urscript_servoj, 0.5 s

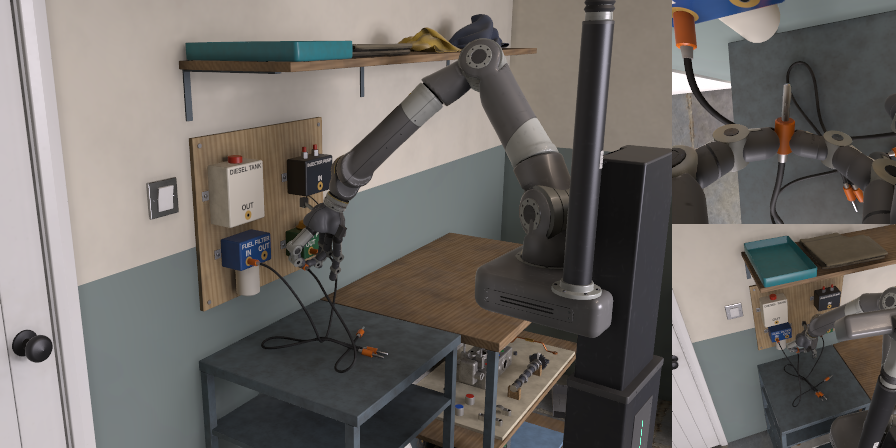R joints 29 37 49 114 140 -23 -30, 641 169 1035, 37 27 -89, -2 -95 -30, 7, tips 0 -16 157, 30 94 176, 0 15 160, -30 95 177. Torso joints 848. Camera -529 1396 1600, 63 -73 -26, -76 -65 -1
servoj([0.4994, 0.6387, 0.8526, 1.9921, 2.4361, -0.4015, -0.5285])
rq_move(243)
set_thumb([0.000, -0.016, 0.157])
set_index([0.030, 0.094, 0.176])
set_middle([0.000, 0.015, 0.160])
set_ring([-0.030, 0.095, 0.177])
set_torso([0.848])

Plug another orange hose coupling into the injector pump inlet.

servoj([0.5056, 0.8284, 0.9516, 1.7874, 2.5030, -0.5525, -0.7088])
rq_move(255)
set_thumb([0.000, 0.001, 0.146])
set_middle([0.000, -0.010, 0.144])
set_ring([-0.030, 0.094, 0.177])
set_torso([0.847])
